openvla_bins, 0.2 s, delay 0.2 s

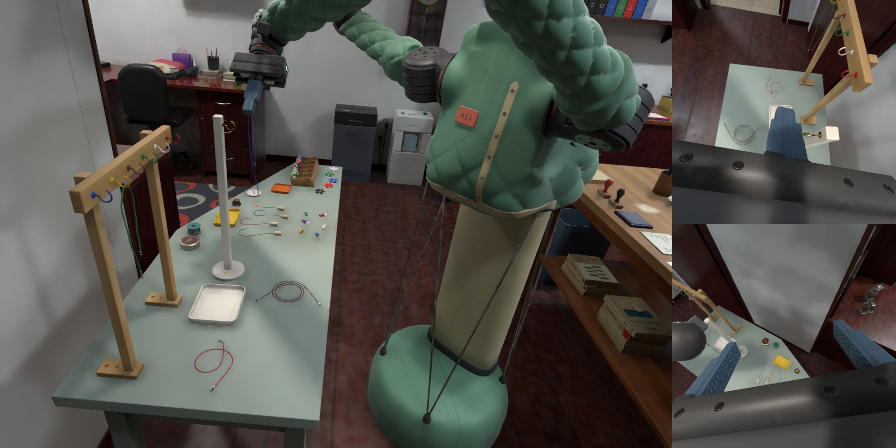R -188 -663 1052, -72 69 -6, -58 -55 60, 110. L -180 -239 857, -18 93 -31, -98 -15 13, 0. Camera 1461, 7 -87 -50

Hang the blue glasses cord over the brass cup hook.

128 128 128 128 128 128 255 117 127 128 128 128 128 0
